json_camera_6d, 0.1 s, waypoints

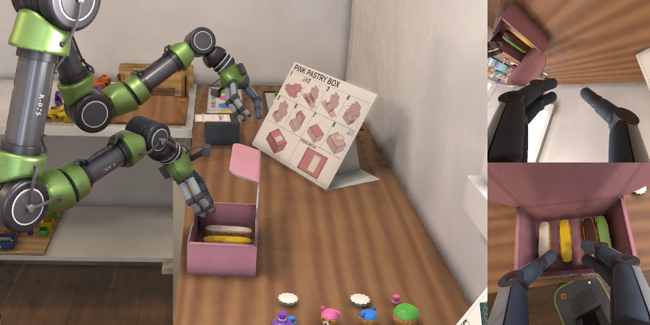R -84 96 1743, 53 80 28, -4 35 -94, 35, tips 0 -27 146, 12 26 146, -12 26 147. L 20 -128 1993, 40 86 -31, 66 -4 75, 34, tips 0 26 146, 12 -25 147, -12 -25 147. Base. Camera 1690, 3 -93 -36
{"right": {"position": [-0.084, 0.096, 1.743], "rotation": [0.847, -0.484, -0.219, -0.041, 0.352, -0.935], "gripper": 0.035, "thumb": [0.000, -0.027, 0.146], "index": [0.012, 0.026, 0.146], "middle": [-0.012, 0.026, 0.147]}, "left": {"position": [0.020, -0.128, 1.993], "rotation": [-0.632, 0.508, 0.586, 0.663, -0.037, 0.747], "gripper": 0.034, "thumb": [0.000, 0.026, 0.146], "index": [0.012, -0.025, 0.147], "middle": [-0.012, -0.025, 0.147]}, "base": [0.000, 0.000, 0.000]}

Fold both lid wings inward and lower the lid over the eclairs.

{"right": {"position": [-0.084, 0.096, 1.743], "rotation": [0.848, -0.482, -0.220, -0.042, 0.353, -0.935], "gripper": 0.036, "thumb": [0.000, -0.027, 0.146], "index": [0.012, 0.025, 0.147], "middle": [-0.012, 0.026, 0.147]}, "left": {"position": [0.033, -0.123, 1.985], "rotation": [-0.503, 0.449, 0.738, 0.799, -0.083, 0.595], "gripper": 0.034, "thumb": [0.000, 0.026, 0.146], "index": [0.012, -0.025, 0.147], "middle": [-0.012, -0.025, 0.147]}, "base": [0.000, 0.001, 0.000]}
